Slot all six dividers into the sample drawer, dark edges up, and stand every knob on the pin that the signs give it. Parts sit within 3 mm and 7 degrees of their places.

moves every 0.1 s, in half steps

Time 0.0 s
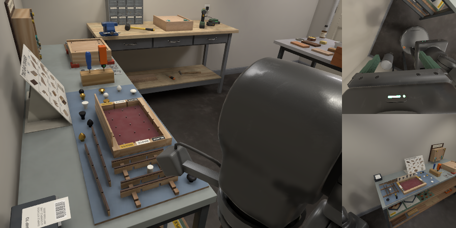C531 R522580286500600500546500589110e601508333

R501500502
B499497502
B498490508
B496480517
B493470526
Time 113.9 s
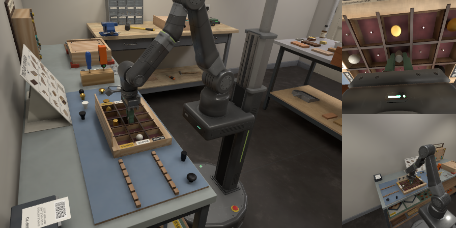C531 R464654486500600500457500590020e519522502

R500500500500500500506
hold
R503500501
hold
hold
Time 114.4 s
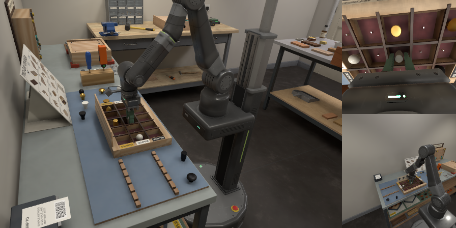C531 R464655486500600500457500591026e519523502

R501488502
R501472502
R503448501
R502422499
R486414504500500500521
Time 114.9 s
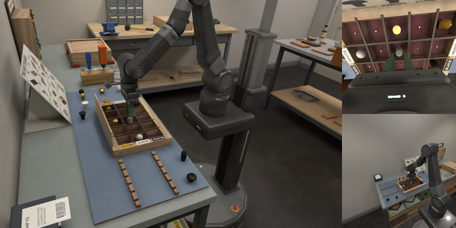C531 R464644486500600500457500591026e526518506

R460422509
R432446514
R412476518
R402496521
R398500522
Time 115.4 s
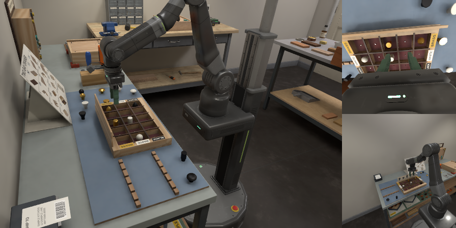C531 R445632490500600500457501590047e519521508

R400500522
R400500522
R402504521
R404514520
R418534518
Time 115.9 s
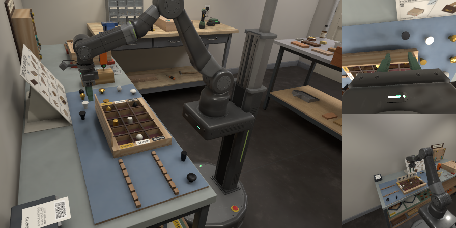C531 R416633496500600500457501590047e498534508

R441558511
R468562506
R488548503
R500526500
R504510500
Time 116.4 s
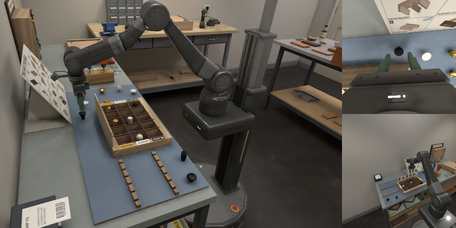C531 R407647497500600500457500590047e488544506

hold
hold
hold
R502516499
R502536499
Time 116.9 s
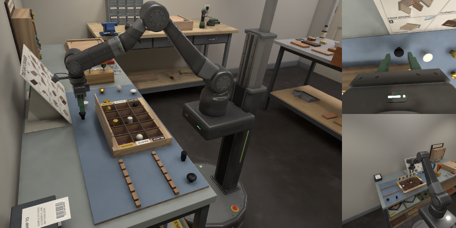C531 R407650497500600500457500591047e488544506

R503542501
R503534501
R503520501
hold
hold
R502498499500500500460
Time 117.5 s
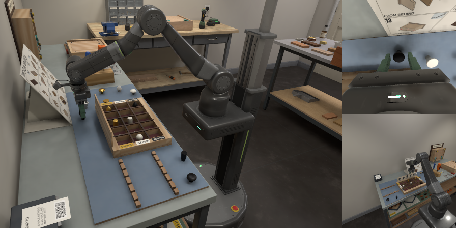C531 R407656497500600500457500591047e485548505

R502498499500500500460
R502498499500500500460
R503498501500500500462
hold
hold
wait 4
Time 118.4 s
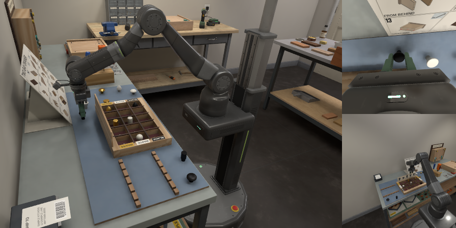C531 R407656497500600500457500591030e485548505

R502482499
R502462499
R502434499
R503412501
R503400501
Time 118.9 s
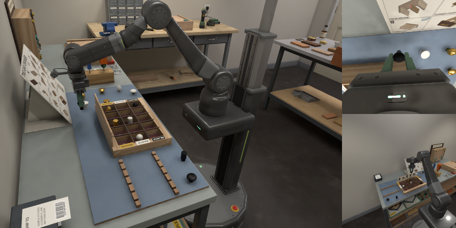C531 R407640497500600500457500591030e490542507

R509400500
R528412505
R552430507
R576472512
R591512516
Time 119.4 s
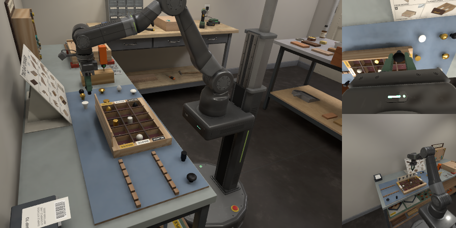C531 R420624500500600500458500591030e503530510

R597528515
R599528514
R600528516
R598530517
R598530517
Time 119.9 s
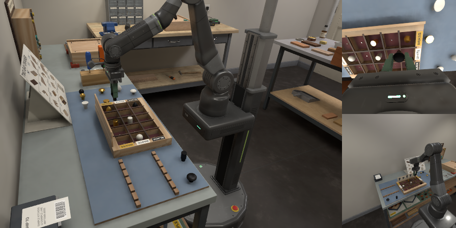C531 R447633504500600500458500591030e519519514

R597528515
R595532516
R591538516
R574546512
R552550507
